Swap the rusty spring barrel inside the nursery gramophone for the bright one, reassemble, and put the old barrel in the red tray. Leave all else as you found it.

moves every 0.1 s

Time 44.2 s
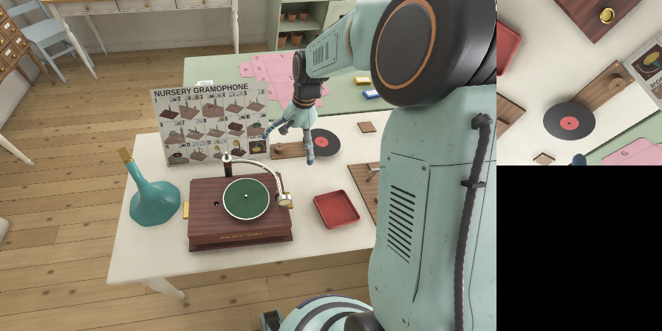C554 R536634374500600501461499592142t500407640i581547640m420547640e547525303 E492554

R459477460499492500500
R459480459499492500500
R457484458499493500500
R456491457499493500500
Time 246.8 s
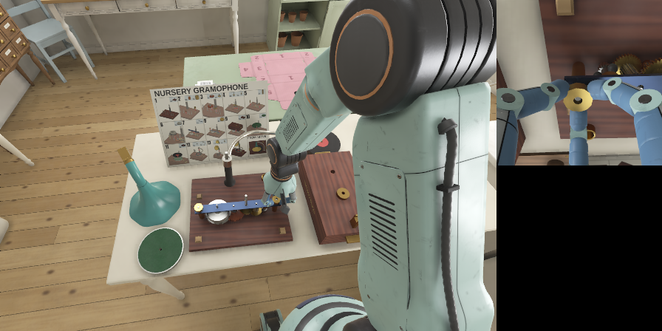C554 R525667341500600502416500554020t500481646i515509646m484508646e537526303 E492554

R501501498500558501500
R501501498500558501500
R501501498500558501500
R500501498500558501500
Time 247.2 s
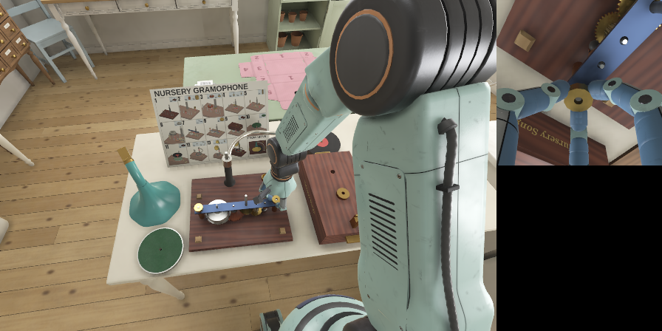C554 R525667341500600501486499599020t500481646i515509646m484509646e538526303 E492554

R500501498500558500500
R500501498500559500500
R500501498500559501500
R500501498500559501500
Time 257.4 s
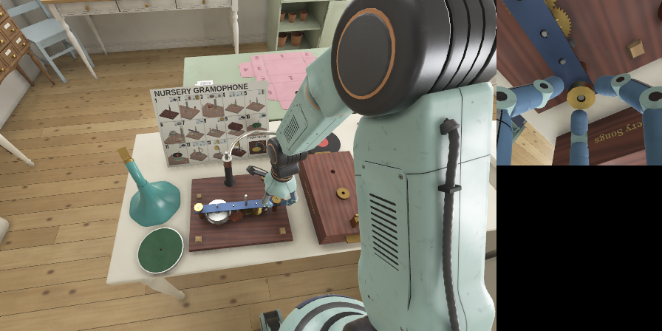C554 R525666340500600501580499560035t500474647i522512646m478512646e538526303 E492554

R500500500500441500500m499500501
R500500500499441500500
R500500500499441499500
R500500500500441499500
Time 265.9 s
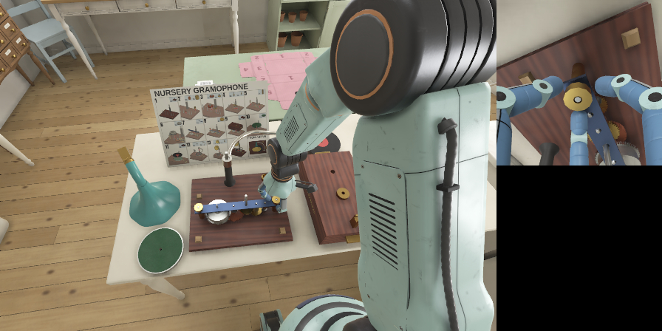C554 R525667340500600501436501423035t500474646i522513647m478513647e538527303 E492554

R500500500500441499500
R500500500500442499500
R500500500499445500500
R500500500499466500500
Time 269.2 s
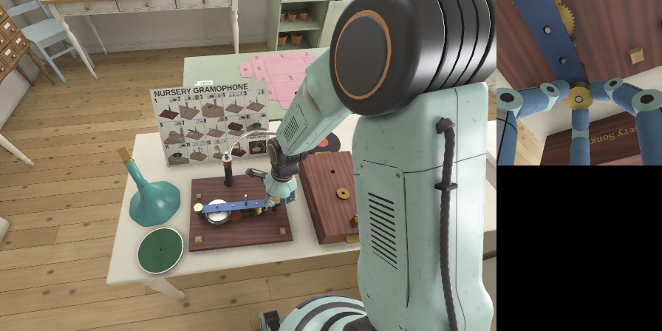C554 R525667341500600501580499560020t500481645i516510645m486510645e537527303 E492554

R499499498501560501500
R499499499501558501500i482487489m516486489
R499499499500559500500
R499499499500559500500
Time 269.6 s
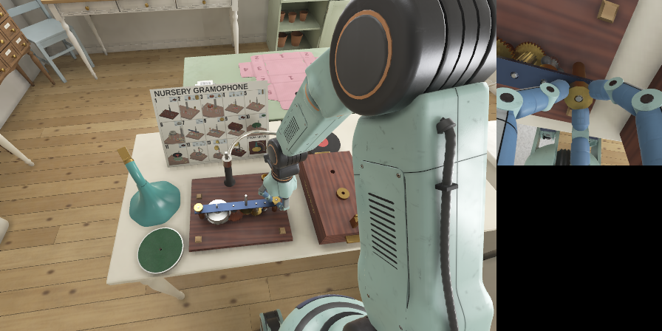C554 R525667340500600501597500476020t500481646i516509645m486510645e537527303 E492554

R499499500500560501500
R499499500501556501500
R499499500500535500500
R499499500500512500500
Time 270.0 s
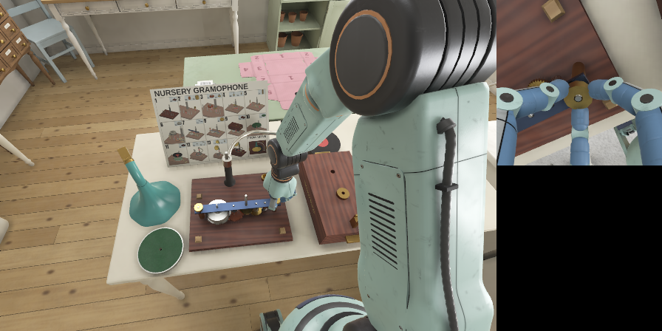C554 R525667340500600501557501418020t500480646i516509645m486509645e537527303 E492554

hold
Rm515486489
Rt500511494i486491492m512490492
R500499500500498500500t500504498i495497498m504496498
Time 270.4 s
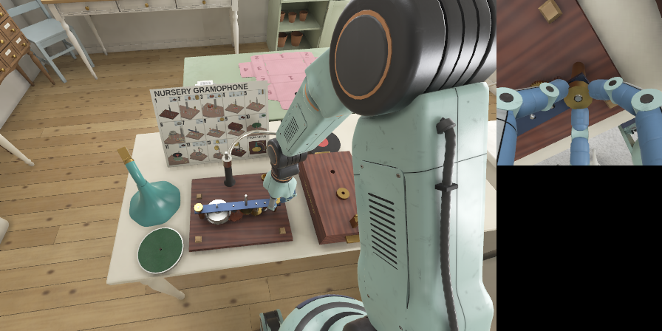C554 R525667340500600501554501416021t500480646i516509646m486509645e537527303 E492554

R500499500500497500500t500499500i501500500m499501500
R499499500500496500500t500497500i503502500m497502500
R499499500500491500500t500496500i503502500m497502500
R500499500500472499500t500497500
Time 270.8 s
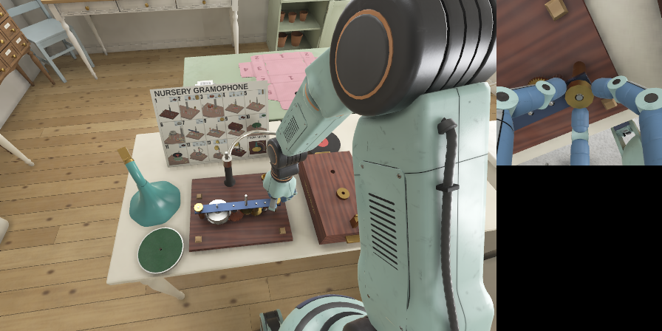C554 R525667340500600501564501423028t500476646i519511646m483511646e538527303 E492554

R500500500500453499500t500499500
R500500500499443500500
R500500500499441500500i501500500m498501500
R501500500500442499500t500499500i502501500m497501500
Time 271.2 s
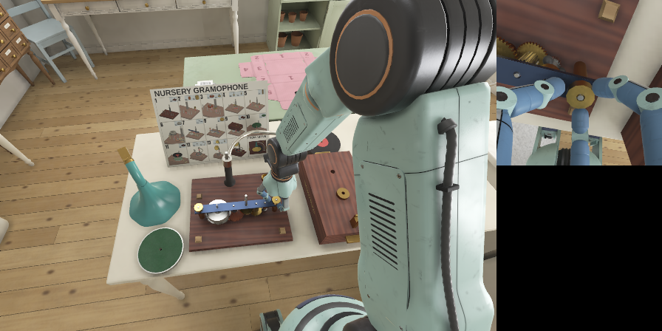C554 R525667340500600501600500497030t500476646i520512646m481512646e538527303 E492554

R500501500500442499500
R500500500500442500500
R500500500500442500500t500499501m498500501
R500500500500442500500i501500501
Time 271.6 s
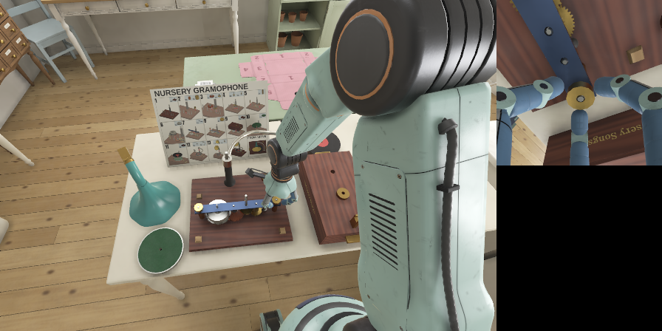C554 R525667340500600502566499575034t500474646i521513646m479512646e538526303 E492554

R500500500499442499500
R500500500499443499500
R500500500500442499500
R500500500500442500500
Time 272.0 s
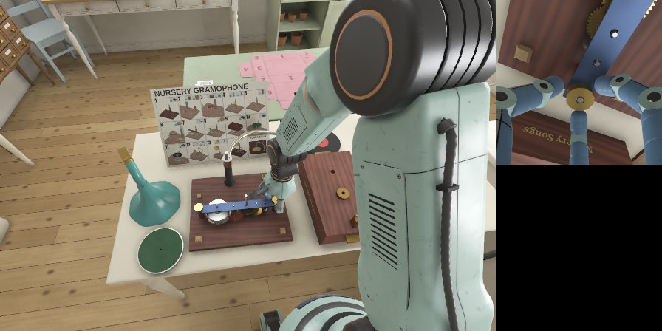C554 R525667340500600502485498599035t500474647i522513647m478512647e537527303 E492554

R500500500499442500500
R500500500499442499500
R500500500500443499500
R500500500500443500500
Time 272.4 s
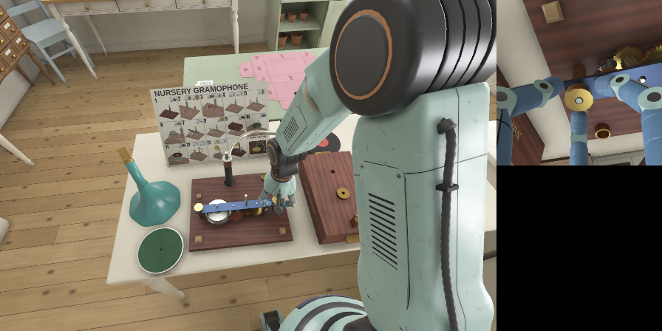C554 R525667340500600501415500552035t500474647i522513647m478512647e537527303 E492554

R500500500500442500500
R500500500500442499500
R500500500500443499500
R500500500500442499500
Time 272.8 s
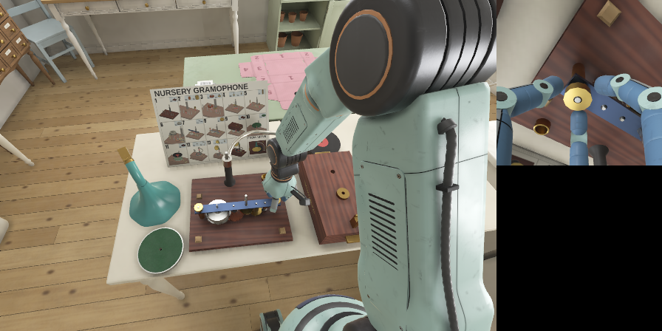C554 R525667340500600501405501468035t500474647i522513647m478512647e538527303 E492554

R500500500500446499500
R500500500499466500500
R500500500499488500500
hold
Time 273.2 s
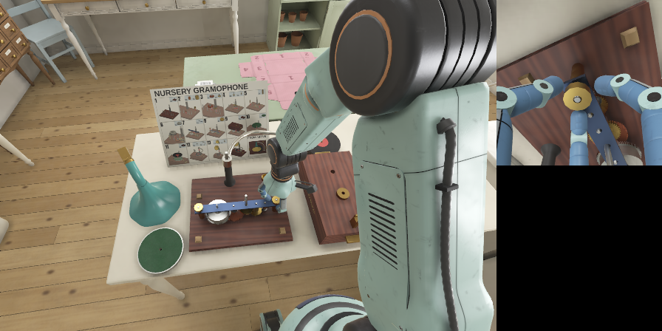C554 R525667340500600501426501433035t500474647i522513647m478512647e538527303 E492554

R500500500501500500500
hold
hold
R500500500500501500500t500506500i495497500m505498500
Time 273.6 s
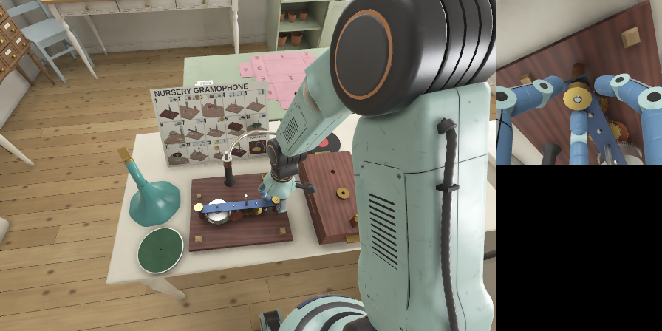C554 R525667340500600502426501433035t500474647i522513647m478512647e537527303 E492554

R500500500500502500500
R500500500500503500500t500506500i495497500m505498500
R500500500500503500500t500502499i496498499m503498499
R500500500500504500500t500507497i491495496m508495496
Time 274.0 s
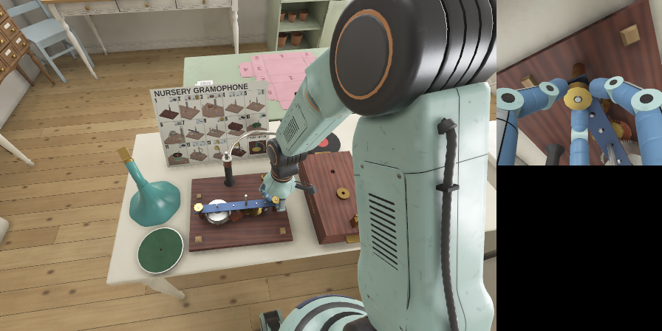C554 R525667340500600502423501436024t500479647i517510647m483510647e538526303 E492554

R500500500500508500500t500513493i484491490m516490491
R500500500500523500500t500517492i480488487m520488488
R500499500500538500500t500516492i481489488
R500499500500544501500m518488489
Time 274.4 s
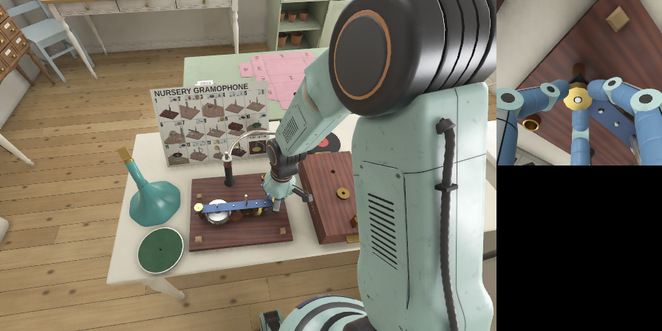C554 R525667340501600501404501472020t500481646i515509646m485510646e537527303 E492554

R500499500500545501500m517487489
R500499499500545500500
R500499499500545500500
R501499499500546501500
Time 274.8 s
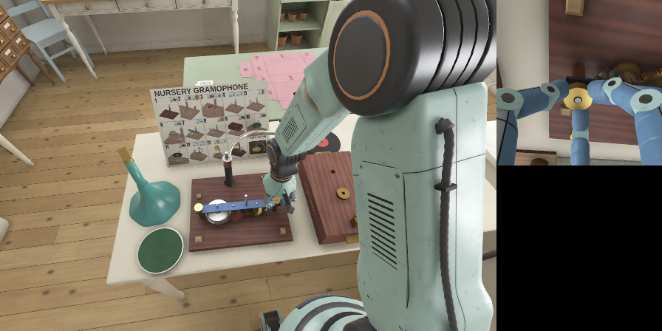C554 R525667340500600501408500539020t500481646i515509646m485510646e537527303 E492554

R501499499500546501500
R501499499500545500500
R501499499500545500500
R500499499500546501500m516486489
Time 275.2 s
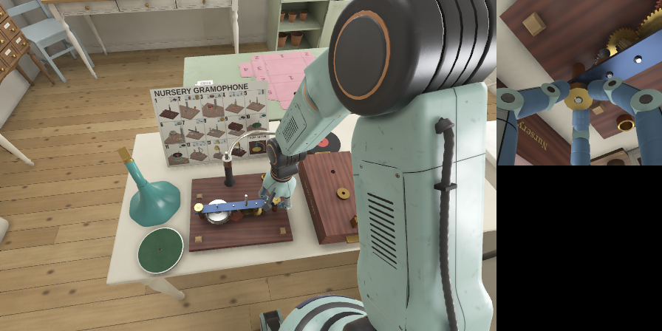C554 R525667341500600501453499588020t500481646i515509646m485511646e537527303 E492554

R501499498500545501500
R501499498500545500500
R500499498500546500500
R500499498500546500500
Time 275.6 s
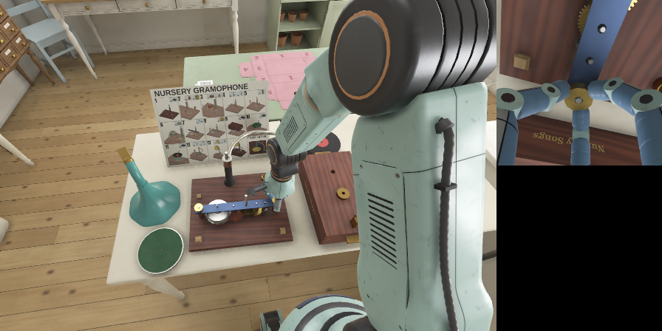C554 R525667341500600501519499598020t500482646i516509646m485511646e537527303 E492554

R500499498500545500500m516485488
R500499498500545501500
R500499498501546501500
R500499498501545500500
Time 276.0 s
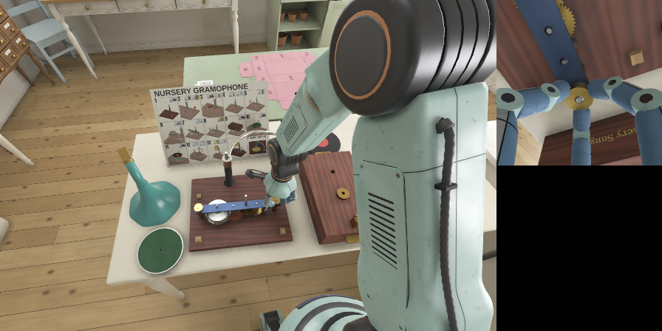C554 R525667341500600502577499563020t500482646i517508646m486511645e537527303 E492554

R500498498500545500500i480490488m515483489
R499498498500545501500
R499499499500543501500i478491488m512482490
R499499499500533500500
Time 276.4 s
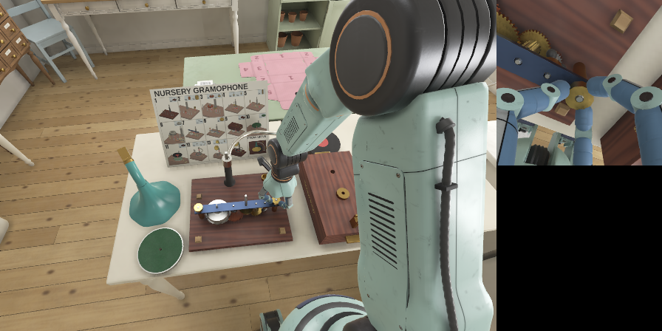C554 R525667340500600501600500505021t500481646i518506646m488513645e537527303 E492554

R500500500500484500500i477494488m510480490
R500500500500472500500
hold
hold
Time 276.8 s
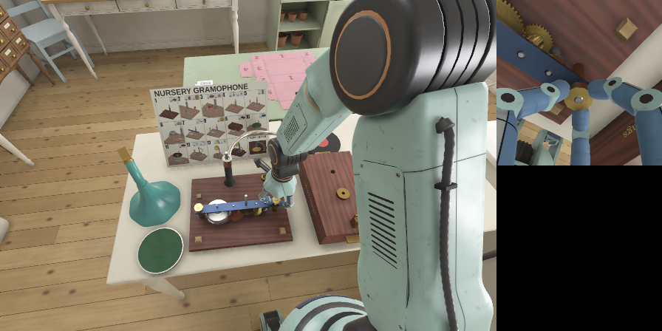C554 R525667341500600501597500525020t500481646i516509646m485510645e538527303 E492554

hold
R500500500
hold
hold
Rm513481489
R500500500
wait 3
R499500499t500511495i486494493m511488493
R499499498t500503498i496498498m503496498
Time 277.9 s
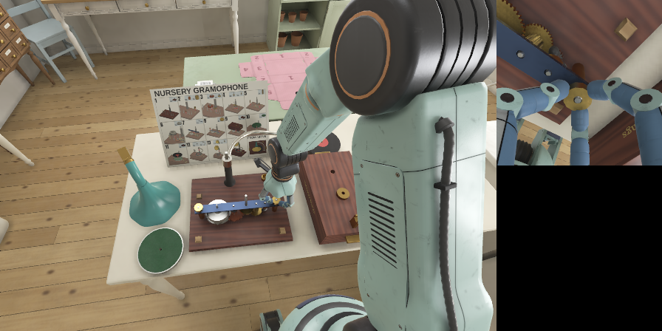C554 R525667341500600501597500525020t500481646i515509645m485510645e538527303 E492554

Rt500499500i501501500m499500500
R500497498t500497500i502502500m497501500
R500486498t500495500i504503500m495502500
R503474500500501500500t500485500i513508499m486507500
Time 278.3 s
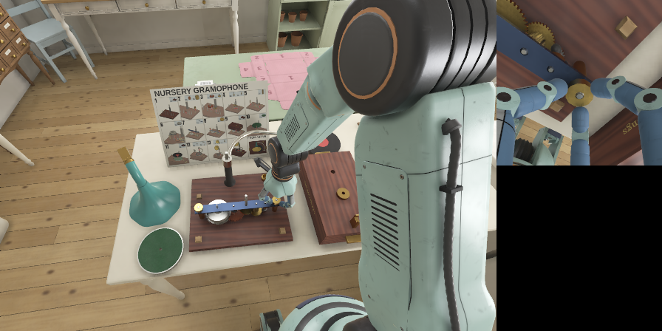C554 R525665340500600501597500525027t500478646i519511646m482511646e538525301 E492554

R519468502500506500500t500488501i513507500m488506501
R538469504500512500500i509505501
R553475506500518500500
R561483507499521499500t500499500
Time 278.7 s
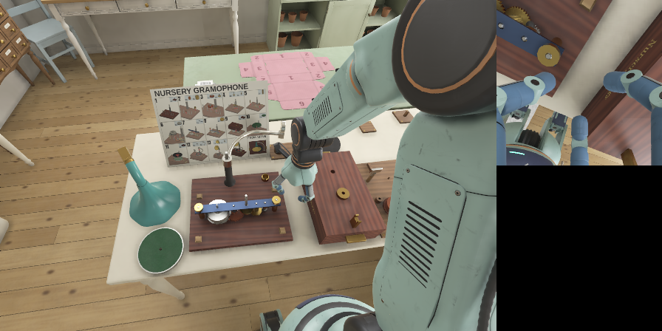C554 R540652342499600502600500509052t500466647i530517647m471517646e547518292 E492554

R562489507499522499500m499500500
R563492507499523499500
R562497507500521499500
R557502506500518499500
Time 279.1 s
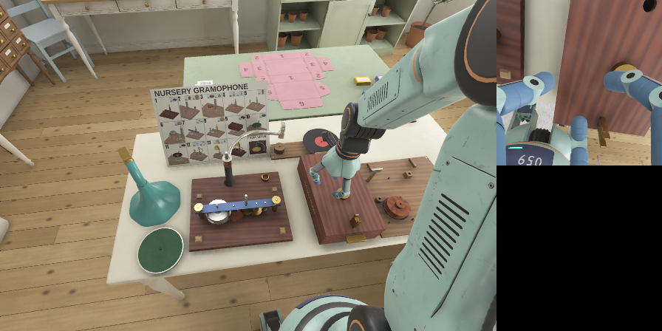C554 R567648345500600501597501476053t500465647i531517647m470517646e558517292 E492554

R543508505500513499500
R529512503500508499500
R514509501500504499500
hold
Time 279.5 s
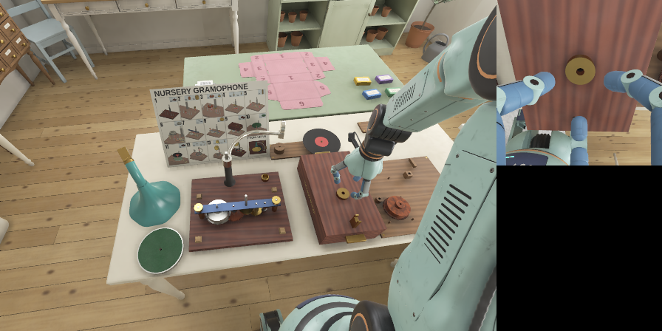C554 R580652346500600500593500463053t500465647i531517647m470517646e564520296 E492554

hold
hold
R500509500
R499518500500501500500
